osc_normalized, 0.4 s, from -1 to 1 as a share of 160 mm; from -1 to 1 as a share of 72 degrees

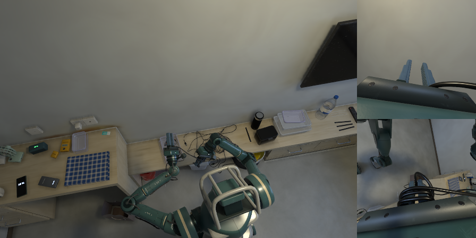R 364 -6 556, -23 71 -67, 16 71 69, 9. L 532 93 745, 90 -29 34, 18 -46 -87, 26. Base. Camera -92 217 1998, 48 -15 -86, -40 -91 -7

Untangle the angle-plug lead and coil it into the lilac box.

[-0.460, 0.120, 0.665, 0.353, 0.110, 0.222, 1.00, 0.001, -0.028, -0.012, -0.128, 0.054, -0.135, 0.52, 0.000, 0.000, 0.000]
